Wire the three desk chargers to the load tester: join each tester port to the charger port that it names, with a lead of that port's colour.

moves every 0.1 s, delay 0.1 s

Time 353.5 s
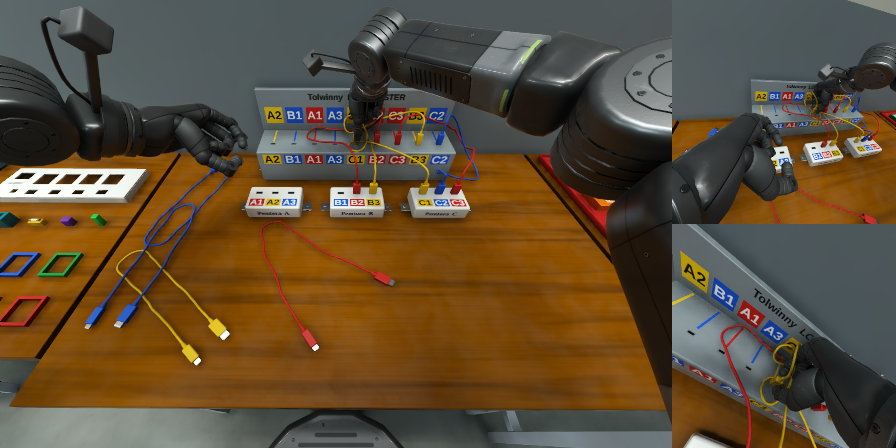C550 R514578383500600500501500600006t515532624i515562625m506543574r490540566l479539559e564527296 L467559332571570504505500400015t517474607i517431607m506456574r490460566l479461559e374539255 E500536

Rt500505500i501495500
R501499499t500501500i501495500
Rt500499500i501495500
Rt500504499i500497499
Rt501510497i501493497m500500499r500500499l500500499
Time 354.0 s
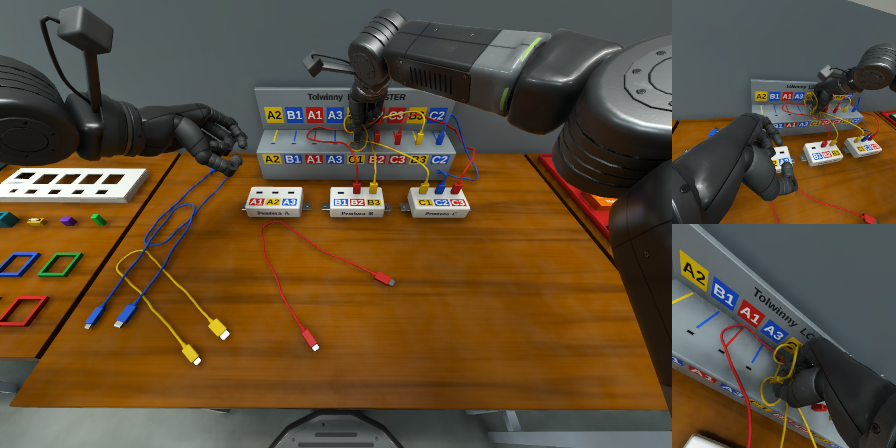C550 R515578383500600500501500600001t515534625i516556626m506543574r490540566l479539559e564526295 L467559331571570504505500400015t517474607i517431607m506456574r490460566l479461559e374539255 E500536

Rt501514496i502489496m500500497r500500497l500500497
Rt501515496i502488496
Rt501514496m500500497r500500497
Rm500500497r500500497l501501498
Ri502487495m500500497l501501498
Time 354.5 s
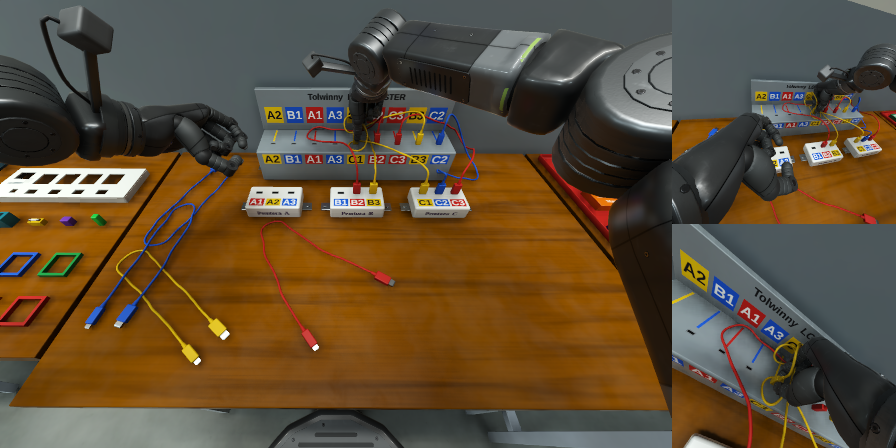C550 R514578383500600500501500600000t515537625i516556626m506544570r490540562l479539556e564526295 L467559331571570504505500400015t517474607i517431607m506456574r490460566l479461559e374539255 E500536

Rm500500497r500500497l501501498
Rm500500497r500500497l500500498
hold
R501499499500501500500t502520493i503482493m500500497r500501498l500500498
R501500499501503500500t502522491i504479491m500500497l500501498
R501501500501505500500t502523491r500501498
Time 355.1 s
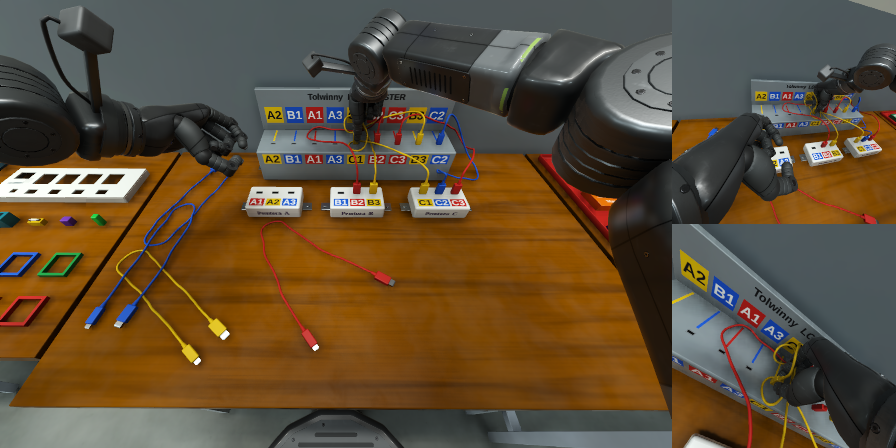C550 R514578383500600500501500600000t515537625i516555626m507544566r490540558l479540553e564526295 L467559331571570504505500400015t517474607i517431607m506456574r490460566l479461559e374539255 E500536

R501502500500505500500t503523491i504479490m500501498r499501499
R501504499r499501499l500501499
R501507498500502500500
R502508497
R503508497r500502499
